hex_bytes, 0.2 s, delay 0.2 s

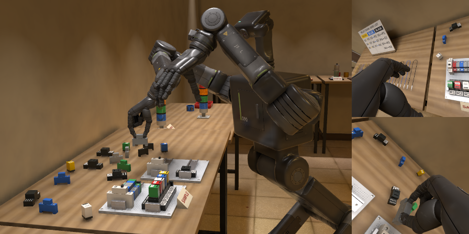R -138 335 1346, -1 100 -1, -100 0 5, 9, tips 15 29 124, 16 63 125, 7 44 63, -10 42 56, -22 41 51. L 4 164 1033, 0 100 0, 92 0 40, 96, tips 15 12 123, 21 -106 124, 4 -106 125, -13 -107 122, -28 -104 102. Base. Camera 502, -1 20 98, 100 3 0

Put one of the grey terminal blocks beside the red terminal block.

73872C9BC7E47FD8AAFFF800800800800800800800800800800800800800800800800800800800800800000800800800800800800800800800800800800800800800800800800
